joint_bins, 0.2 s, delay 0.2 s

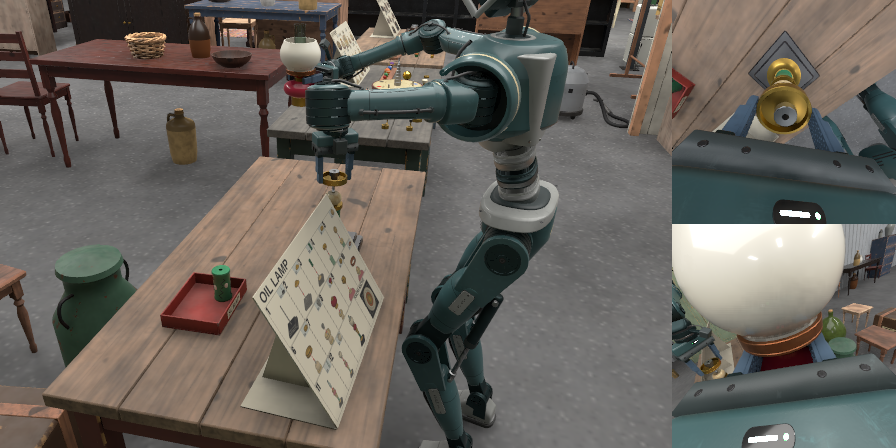R joints 96 28 -125 55 -141 -57 -118, 657 -81 401, 27 96 -1, 96 -27 1, 53. L joints 94 48 -105 117 -94 78 29, 396 179 231, 1 0 -100, -66 -76 -1, 69. Torso joints 440. Base. Camera -212 1355 805, 40 -78 -48, -89 -46 1

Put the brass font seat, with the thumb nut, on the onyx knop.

128 128 128 128 128 128 128 116 127 129 127 128 126 127 128 146 128 128 128 128
